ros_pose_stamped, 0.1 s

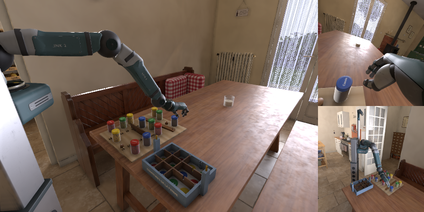R 466 -627 859, 43 -18 -89, 13 -96 25, 16, tips 15 31 124, 24 62 125, 6 62 126. Base. Camera -432 -450 1303, 92 -5 -39, -6 -100 -2
pose: {position: {x: 0.4660, y: -0.6273, z: 0.8594}, orientation: {x: 0.967, y: 0.093, z: 0.212, w: 0.111}}
gripper: {position: 0.0159}
thumb: {thumb_x: 0.0153, thumb_y: 0.0313, thumb_z: 0.1242}
index: {index_x: 0.0240, index_y: 0.0622, index_z: 0.1253}
middle: {middle_x: 0.0059, middle_y: 0.0621, middle_z: 0.1257}
base: {forward: 0.0000, left: 0.0000, turn_left: 0.000}

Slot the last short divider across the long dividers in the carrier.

pose: {position: {x: 0.4656, y: -0.6267, z: 0.8596}, orientation: {x: 0.966, y: 0.092, z: 0.213, w: 0.111}}
gripper: {position: 0.0162}
thumb: {thumb_x: 0.0158, thumb_y: 0.0312, thumb_z: 0.1240}
index: {index_x: 0.0240, index_y: 0.0625, index_z: 0.1253}
middle: {middle_x: 0.0059, middle_y: 0.0620, middle_z: 0.1257}
base: {forward: -0.0537, left: -0.0026, turn_left: 0.105}
